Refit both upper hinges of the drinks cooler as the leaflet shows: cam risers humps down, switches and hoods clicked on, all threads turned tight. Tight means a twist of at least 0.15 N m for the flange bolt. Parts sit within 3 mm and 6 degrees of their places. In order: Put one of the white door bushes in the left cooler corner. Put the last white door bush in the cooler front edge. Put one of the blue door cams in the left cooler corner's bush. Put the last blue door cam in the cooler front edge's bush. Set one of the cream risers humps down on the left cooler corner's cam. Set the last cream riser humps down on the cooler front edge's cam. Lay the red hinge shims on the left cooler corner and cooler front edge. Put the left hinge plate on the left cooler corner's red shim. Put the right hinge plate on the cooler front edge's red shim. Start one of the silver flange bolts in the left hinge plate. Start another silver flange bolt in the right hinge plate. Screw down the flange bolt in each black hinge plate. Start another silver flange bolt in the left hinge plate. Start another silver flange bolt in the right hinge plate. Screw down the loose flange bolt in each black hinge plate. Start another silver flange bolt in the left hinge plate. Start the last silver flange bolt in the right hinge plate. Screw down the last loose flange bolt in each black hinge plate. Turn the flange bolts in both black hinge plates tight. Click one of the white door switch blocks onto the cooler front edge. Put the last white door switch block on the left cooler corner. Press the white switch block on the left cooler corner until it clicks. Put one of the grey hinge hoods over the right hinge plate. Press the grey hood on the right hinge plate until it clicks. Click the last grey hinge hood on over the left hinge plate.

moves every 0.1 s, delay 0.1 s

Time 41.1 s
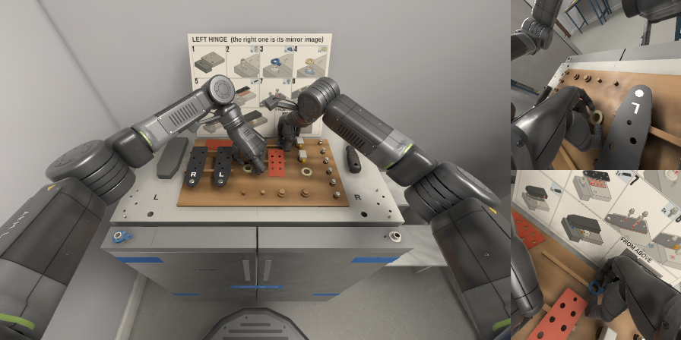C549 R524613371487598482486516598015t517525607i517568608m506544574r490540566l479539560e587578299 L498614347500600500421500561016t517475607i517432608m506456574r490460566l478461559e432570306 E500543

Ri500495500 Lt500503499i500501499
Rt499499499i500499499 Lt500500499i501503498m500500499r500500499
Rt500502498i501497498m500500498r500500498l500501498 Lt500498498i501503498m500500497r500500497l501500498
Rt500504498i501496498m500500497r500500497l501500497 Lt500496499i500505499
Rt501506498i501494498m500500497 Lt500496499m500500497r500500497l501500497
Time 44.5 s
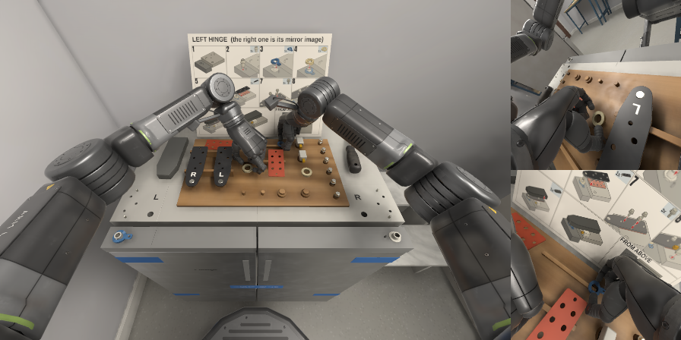C549 R524613371487598482486516598014t518526607i517566608m506545563r490543556l478542551e587577299 L498613347500600500421500561021t517478606i517429608m506456572r490460565l479461558e432570306 E500543

L500495499
L500496499
L500498499r500500501
hold
hold
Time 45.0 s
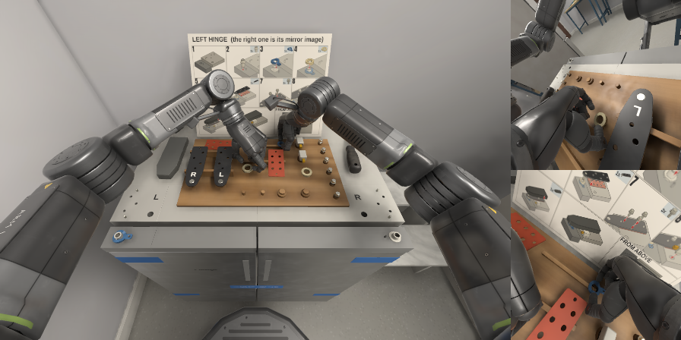C549 R524613371487598482486516598014t518526607i517566608m506545563r490543556l478542551e587577299 L498611347500600500421500561021t517478606i517429608m506456574r490460566l478461559e432569306 E500543

L499500499
L499502499
L498504500499500500500
L499505500
L500505499
L500504498
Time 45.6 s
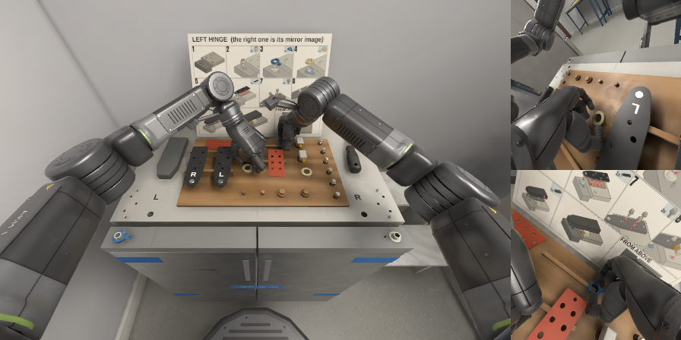C549 R524613371487598482486516598014t518526607i517566608m506545563r490543556l478542551e587577299 L497613347500600499421501561021t517478606i517429608m506456574r490460566l478461559e432570306 E500543

L500503499
hold
L500500499
Lt500499500i500501500
Lt501495500i501505500
hold
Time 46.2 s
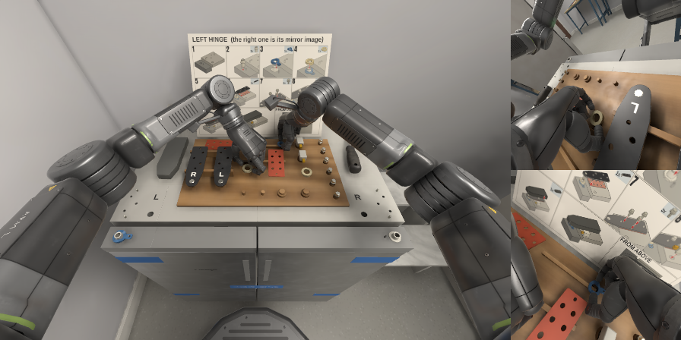C549 R524613372487598482486516598014t518526607i517566608m506545563r490543556l478542551e587577299 L497614347500600499421501561020t517478606i517429608m506456574r490460566l478461559e433570306 E500543

Lt500496500i500505500
Lt500498500i501505500
Lt499502500i500501500
Lt500499499i501503498m500500498r500500498l501500499
Lt500498499m500500497r500500497l501500498
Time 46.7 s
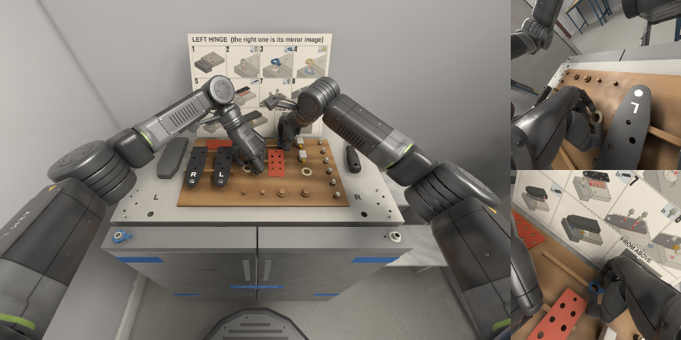C549 R524613372487598482486516598014t518526607i517566608m506545563r490543556l478542551e587577299 L497614347500600499421501561015t517475607i518434608m506456574r490460566l478461559e433571306 E500543

Lt500496499i500504499m500500497l501500497
Lm500500497r500500497
Lm500500497r500500497l500500498
Lt500496499i501505498m500500497l500500498
Lt500495498i501507497m500500497r500500497l500500498
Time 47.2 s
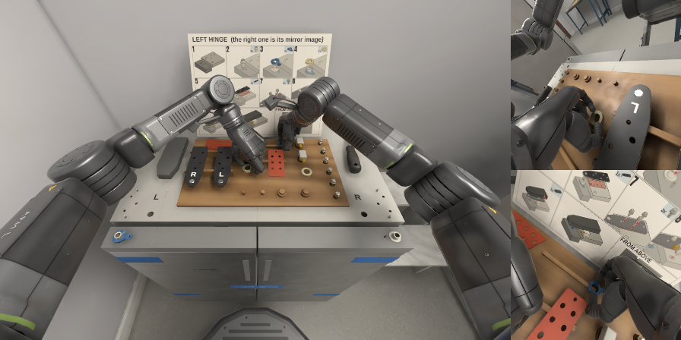C549 R524613372487598482486516598014t518526607i517566608m506545563r490543556l478542551e587577299 L497614347500600499421501561014t518474606i517434608m506456570r491460562l479461556e433570306 E500543

Lm500500497l500499498
Lt500494497i502508496m500500497r500500497l500499498
Lt500493497i502509496m500500497l500499498
Lr499499498l500499498
Lm500499498
